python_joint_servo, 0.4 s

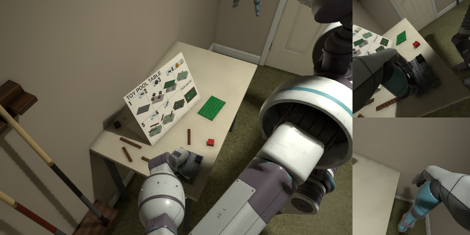R joints 16 73 12 109 68 -72 15, 604 -572 1112, 0 0 -100, 100 0 0, 119, tips 21 -14 152, 30 130 154, 6 130 155. L joints 21 78 -47 124 82 -35 -46, 371 282 799, 1 -1 -100, -27 96 -1, 26, tips 22 -34 153, 29 -80 154, 6 -80 154. Torso joints 532. Camera 47 690 1866, 39 -46 -80, -77 -64 0
right.servo_j([0.274, 1.268, 0.216, 1.900, 1.182, -1.252, 0.265])
right.gripper.move(0.119)
right.move_thumb(0.021, -0.014, 0.152)
right.move_index(0.030, 0.130, 0.154)
right.move_middle(0.006, 0.130, 0.155)
left.servo_j([0.369, 1.355, -0.819, 2.165, 1.438, -0.605, -0.797])
left.gripper.move(0.026)
left.move_thumb(0.022, -0.034, 0.153)
left.move_index(0.029, -0.080, 0.154)
left.move_middle(0.006, -0.080, 0.154)
torso.move(0.532)

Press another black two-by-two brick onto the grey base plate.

right.servo_j([0.273, 1.268, 0.217, 1.900, 1.182, -1.252, 0.264])
right.move_thumb(0.021, -0.013, 0.152)
left.servo_j([0.367, 1.347, -0.822, 2.154, 1.437, -0.604, -0.806])
left.gripper.move(0.011)
left.move_thumb(0.024, -0.060, 0.145)
left.move_index(0.029, -0.064, 0.148)
left.move_middle(0.006, -0.071, 0.151)
